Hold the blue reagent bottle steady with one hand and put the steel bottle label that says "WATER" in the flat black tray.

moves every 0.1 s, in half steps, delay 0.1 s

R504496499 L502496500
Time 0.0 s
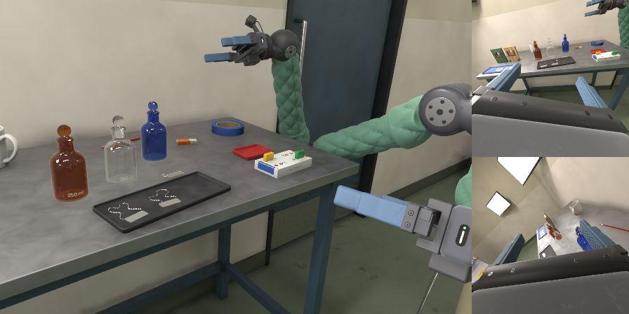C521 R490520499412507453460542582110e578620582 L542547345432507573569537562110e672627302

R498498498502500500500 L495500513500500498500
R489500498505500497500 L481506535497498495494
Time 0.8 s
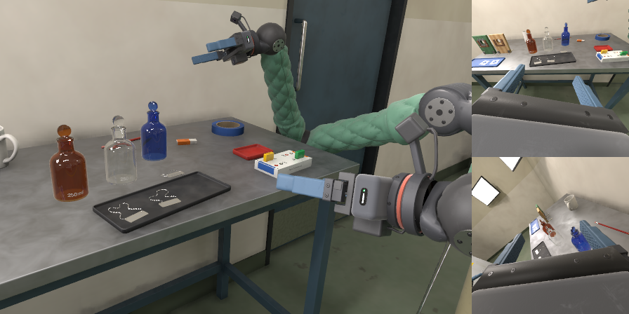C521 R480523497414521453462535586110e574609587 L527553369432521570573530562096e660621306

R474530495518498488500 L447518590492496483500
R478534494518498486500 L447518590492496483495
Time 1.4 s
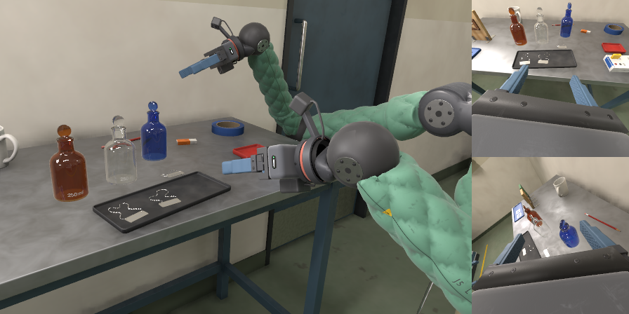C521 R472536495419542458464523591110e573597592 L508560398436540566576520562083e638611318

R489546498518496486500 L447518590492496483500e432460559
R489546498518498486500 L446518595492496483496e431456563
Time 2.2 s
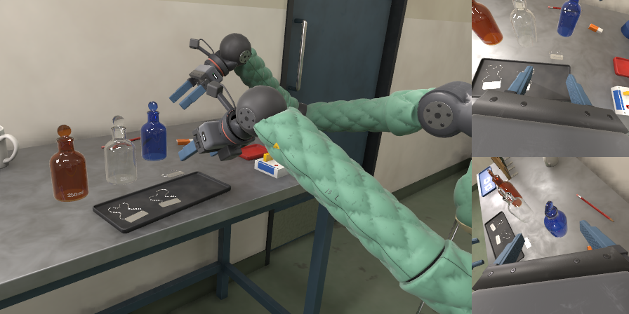C521 R466556495431565468464507593110e571585596 L484569438446561558576507564067e611594345

R495526497511498494500 L455514581495498485500
R496524499509498494500 L462512571495496487496
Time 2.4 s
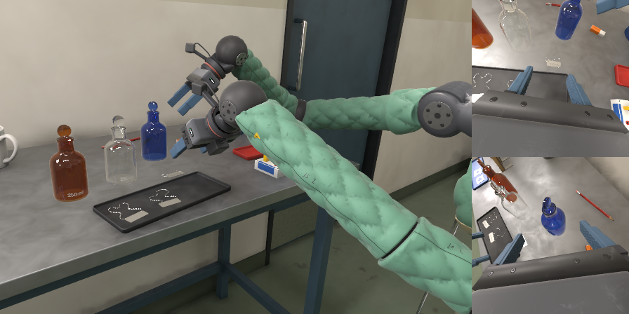C521 R465559494433569471463504593110e571582596 L478571447449565556576504565067e606589354

R498518500507500494500 L470508555496496491500
R498512498507500494500 L476506544496498493500
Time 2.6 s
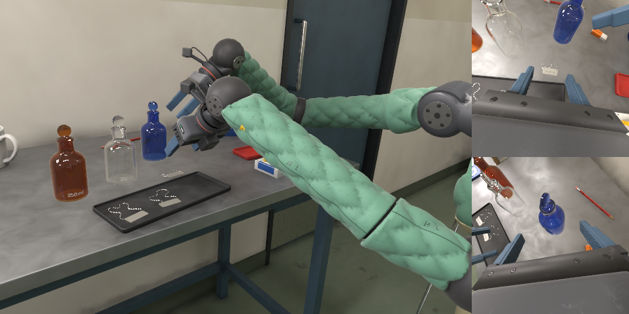C521 R464563494435571473463502593110e570580597 L474573454452569554575501566063e602584363

R500506498 L487502527
L496498511
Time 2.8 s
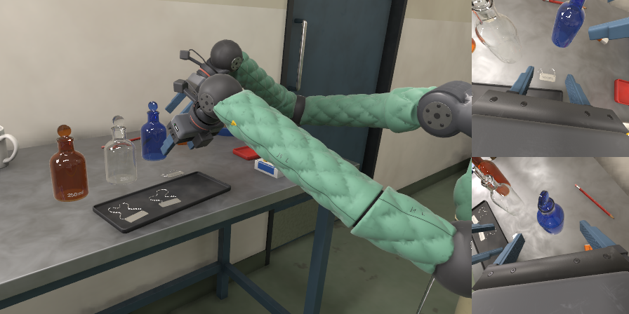C521 R463564494436573474463500593110e570578597 L471574458453571553575500566063e600581369

hold
L504494499500500500500
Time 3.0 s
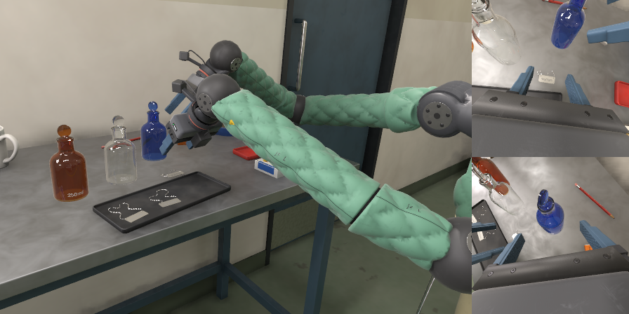C521 R463564494437573474463500593110e570578597 L471574459453571553575500566063e599580370

hold
hold
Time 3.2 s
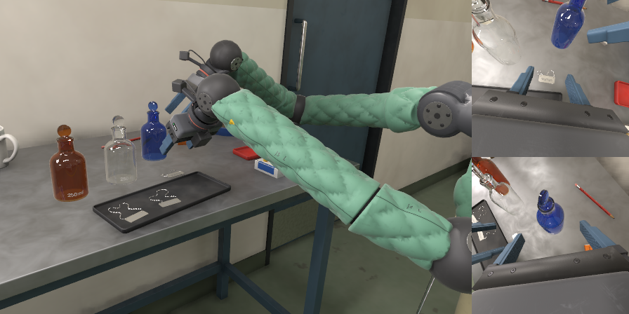C521 R463564494436573474463500593110e570578597 L471574459454571553575500566063e599580370

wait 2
R505494497 L506492499
R505492497
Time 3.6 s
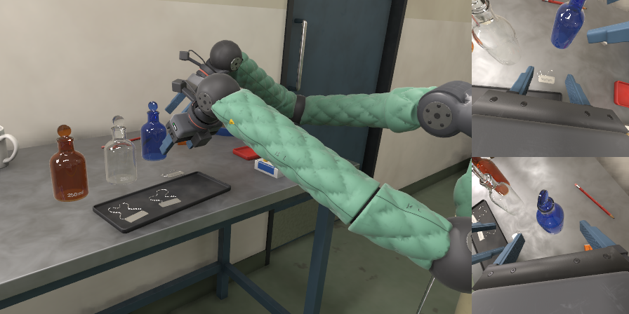C521 R463564494437573474463500593110e570578597 L471574459454571553575500566063e599580370

hold
hold
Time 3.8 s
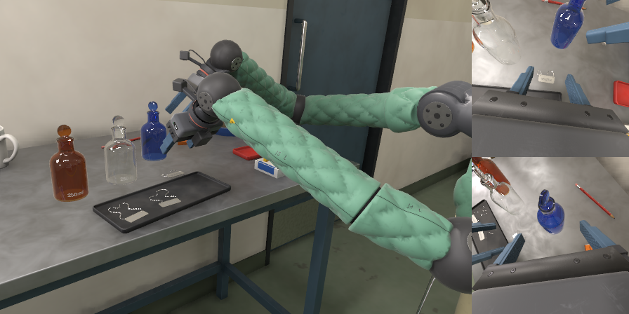C521 R464564494437573474463500593110e569577597 L471574459453571553575500566063e599580370

hold
R493508497502500500496
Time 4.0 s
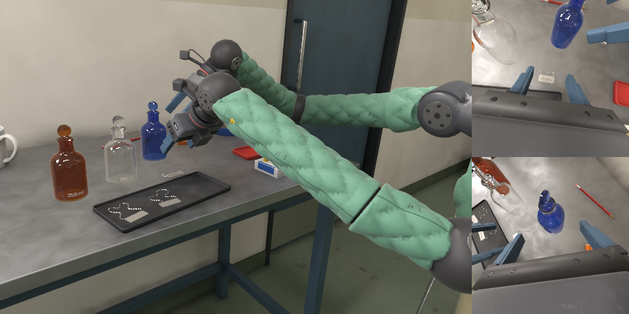C521 R464564494437573474463500593110e569577597 L471574459453571553575500566063e599580370

R484520493
R475530489500500500494
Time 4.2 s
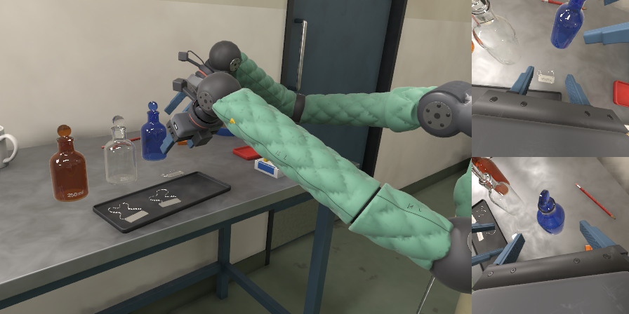C521 R462566494437573475463500593106e569577597 L471574459453571553575500566063e599580370

R469538488500500500494
R467538488500500500494
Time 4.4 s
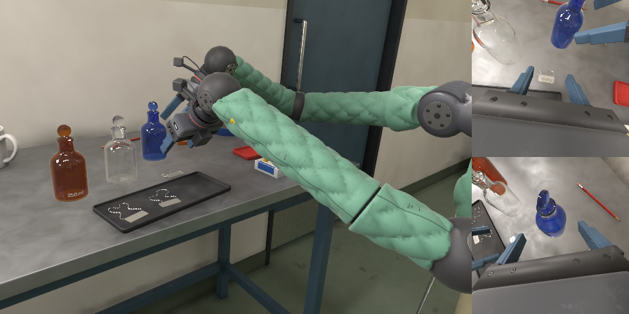C521 R459570492437573475463500593100e569575597 L471574459453571553575500566063e599580370

R469536488500500500494
R473530489500498500494 L502504500
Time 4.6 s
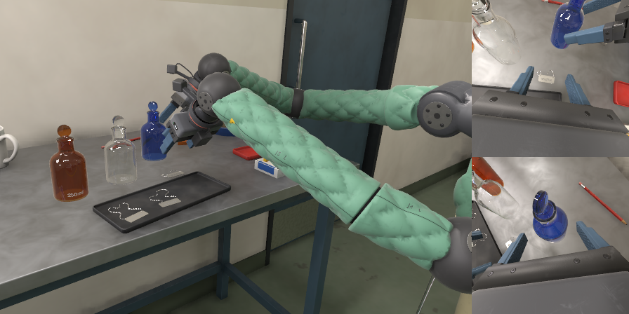C521 R455574491437574475463500593094e568572597 L471574459453571553575500566063e599580370

R478524490500498502494 L500514502
R482520491498500502493 L499520504e497502515
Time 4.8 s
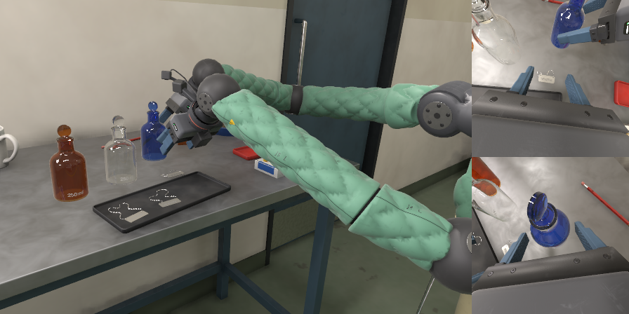C521 R452578490437574475462500593088e567568597 L471575459453571553575500566063e599581370

R489516494500500500494 L499524506
R496506499500500500494 L499526504500502500500
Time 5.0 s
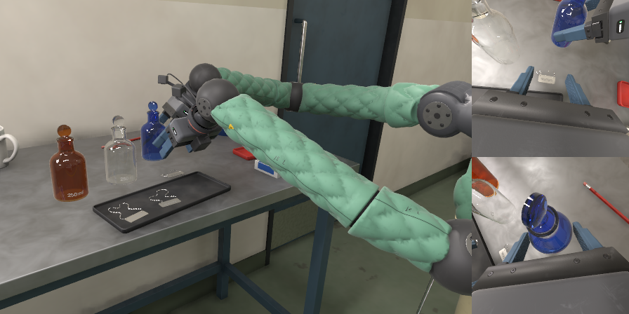C521 R450580489437573475463500593082e566565596 L471577460453571553575500566063e599581370

R502498500500500500494 L497528505
R504498499500500500494 L497526505e497502517
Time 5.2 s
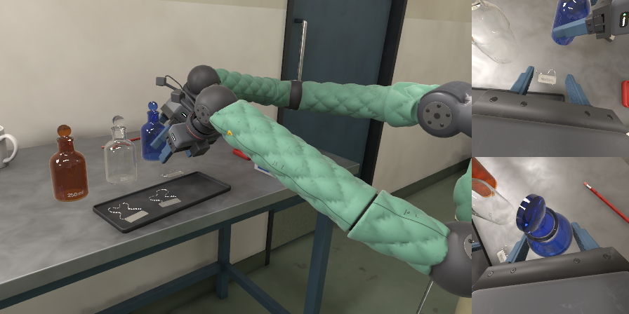C521 R449581489437573475463500593076e565563596 L470581460454571554576500565063e599583371

R504496499500500500494 L499522504e496496511
R504496499500500500494 L500518502498502500500e496490509
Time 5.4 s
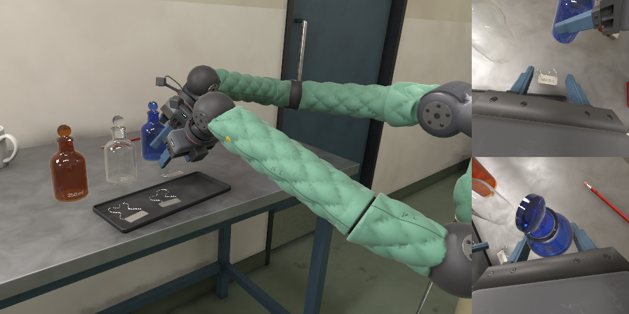C521 R449581489437574475463500593070e565563596 L469584461454571554576500565063e600583371

R506496499500500500494 L501516504e496490511
L501512504e497494513
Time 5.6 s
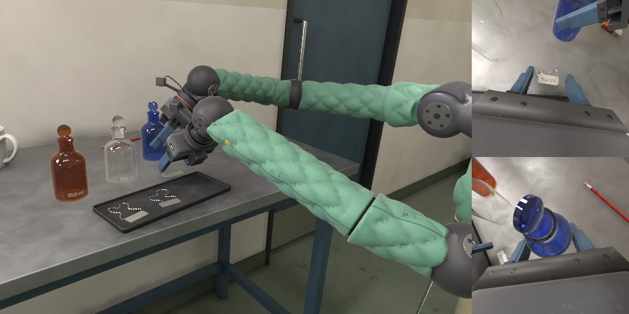C521 R449581489437574475463500593069e565563596 L469586461454571554576500565063e600583371

R504496501500500500494 L500508502
L500504500
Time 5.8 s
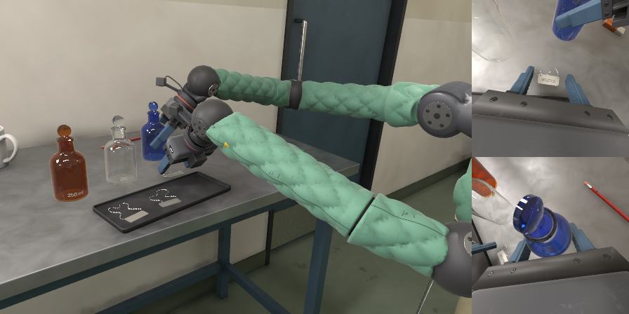C521 R449581489437574475463500593069e565563596 L469588462455571554576500565063e600582370

hold
hold
